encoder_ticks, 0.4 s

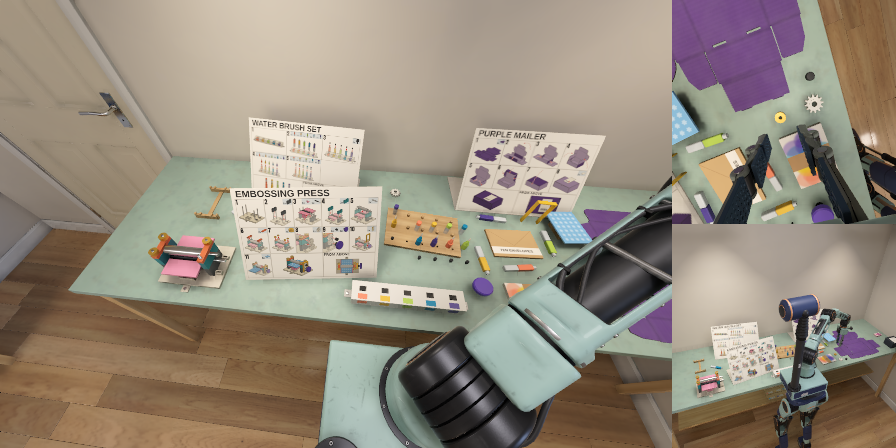R joints 52 57 -15 64 14 62 28, 351 -550 155, -1 0 -100, -100 9 1, 41. Torso joints 428. Base. Head 6 53. Camera -6 143 756, 60 6 -80, 11 -99 0
2636,2693,1873,2771,2211,2752,2363,41,428,0,0,2048,2117,2652

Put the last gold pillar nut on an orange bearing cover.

2646,2783,1888,2770,2229,2654,2357,41,428,0,0,2048,2117,2652
